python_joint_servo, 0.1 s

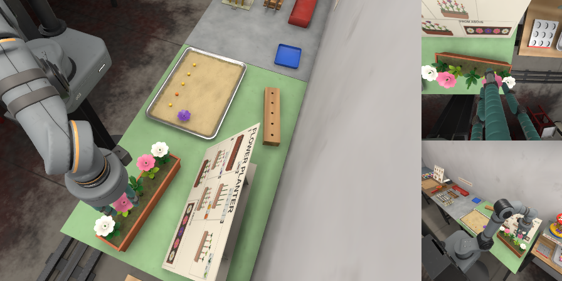R joints 42 -13 16 108 -18 66 -93, 463 -263 225, 0 0 -100, 72 -69 0, 49. Torso joints 778. Base. Camera 715 -353 871, -15 45 -88, 93 37 3
arm.servo_j([0.732, -0.224, 0.281, 1.883, -0.307, 1.144, -1.625])
arm.gripper.move(0.049)
torso.move(0.778)
base.move(0.000, 0.000, 0.000)

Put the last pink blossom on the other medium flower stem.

arm.servo_j([0.735, -0.224, 0.274, 1.895, -0.304, 1.138, -1.626])
arm.gripper.move(0.042)
